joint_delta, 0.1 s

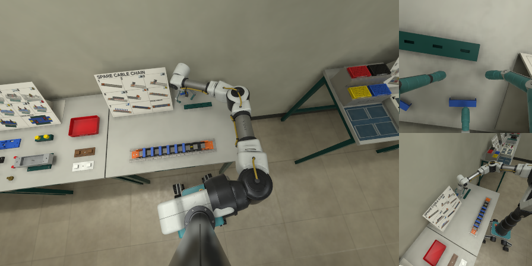R joints 81 20 -99 68 82 -72 -10, 717 -113 34, 9 0 -100, 50 87 4, 80, tips 0 -46 199, 40 23 199, -40 23 200. Torso joints 446. Base. Camera 36 -22 1095, 34 -10 -93, -28 -96 0

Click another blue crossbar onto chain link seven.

R514508504517496490514499t500500500i500500500m500500500 B500500500
